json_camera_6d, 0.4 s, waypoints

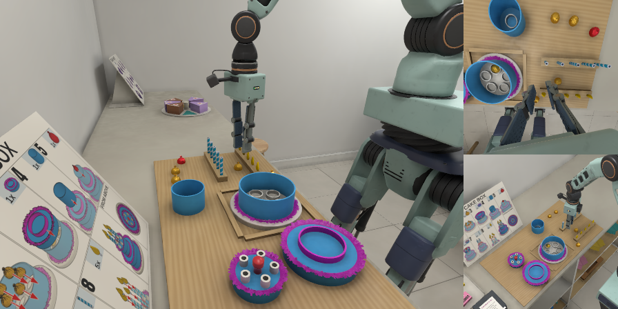R 29 -33 722, -1 91 41, -58 -34 75, 28. Base. Camera 383, 2 -91 -40
{"arm": {"position": [0.029, -0.033, 0.722], "rotation": [-0.818, 0.225, -0.530, -0.576, -0.337, 0.745], "gripper": 0.028}, "base": [0.000, 0.000, 0.000]}

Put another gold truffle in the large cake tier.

{"arm": {"position": [0.020, -0.017, 0.796], "rotation": [-0.736, 0.263, -0.624, -0.677, -0.310, 0.668], "gripper": 0.028}, "base": [0.000, 0.000, 0.000]}
